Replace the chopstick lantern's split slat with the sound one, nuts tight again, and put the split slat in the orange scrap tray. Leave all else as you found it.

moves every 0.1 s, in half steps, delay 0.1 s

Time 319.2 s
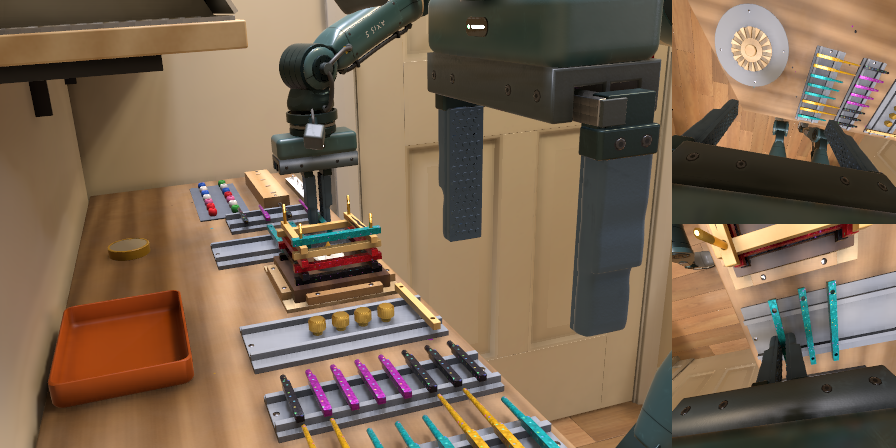C518 R489574476500600500404501472007e546490514 L519531326499600500472500596110e589473297

R500500500500500500500
hold
hold
R500508500
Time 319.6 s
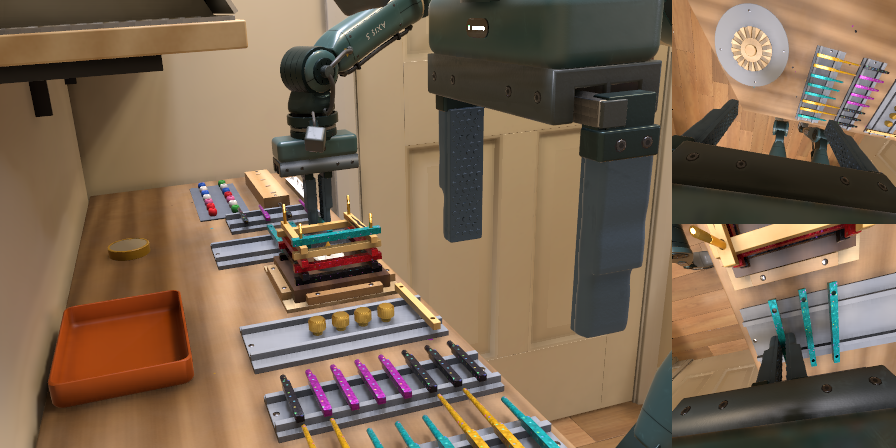C518 R489575476500600500404500472007e546490514 L519531326499600500472500596110e589473297

R500516500
R500518500
R500512500
R500508500
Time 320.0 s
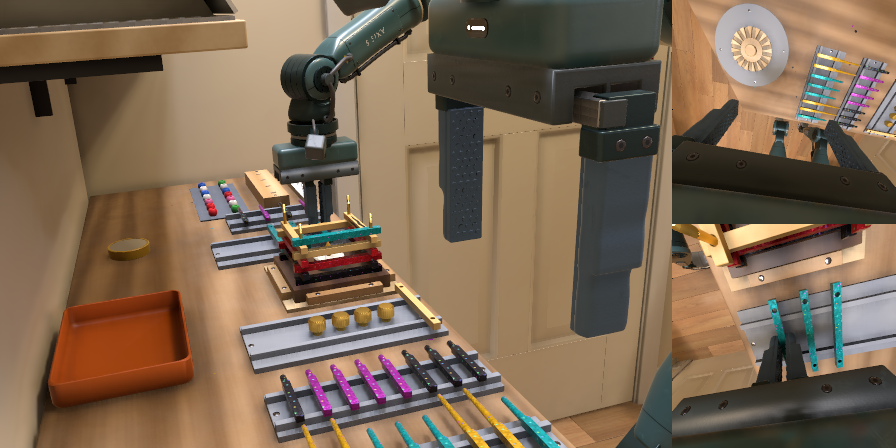C518 R489577476500600500404500472007e545491513 L519531326499600500472500596110e589473297

R500504500500500500515
hold
hold
hold
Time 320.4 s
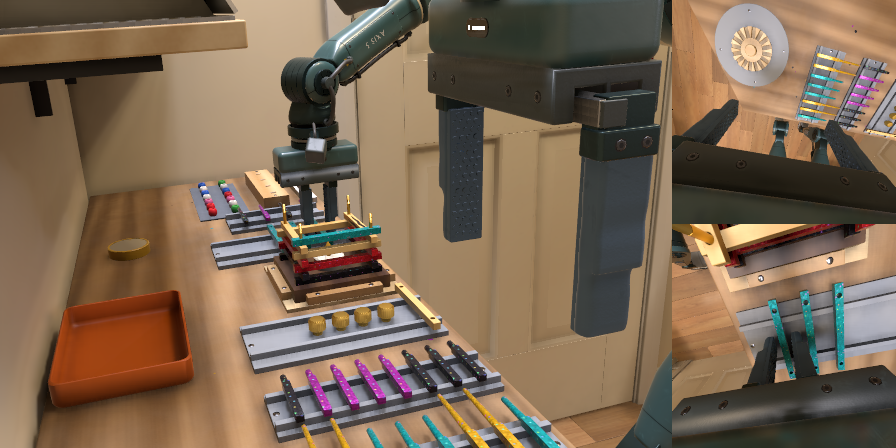C518 R489578476500600500404500472022e545492513 L519531326499600500472500596110e589473297

R500496500
R500476500500502500500
R500452500500508500500
R500424500500532500500
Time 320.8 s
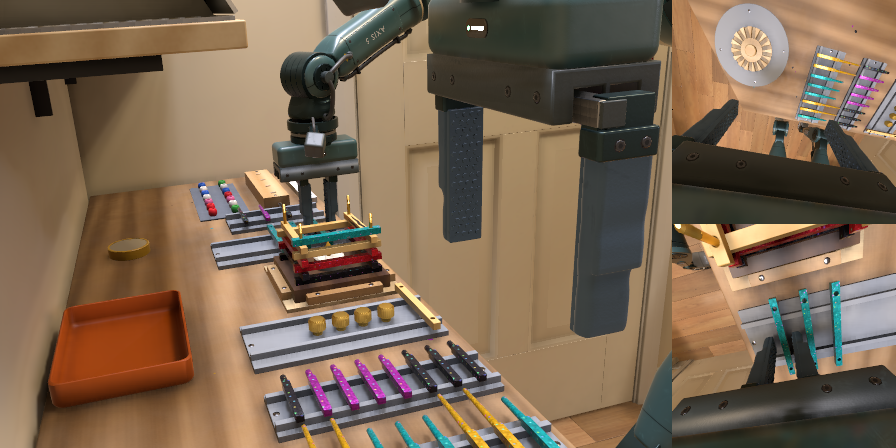C518 R489575476500600500404500473022e545491514 L519531326499600500472500596110e589473297

R501404496500558500500
R504404477500572500500
R507420452500576500500e495462487
R511454420500578500500
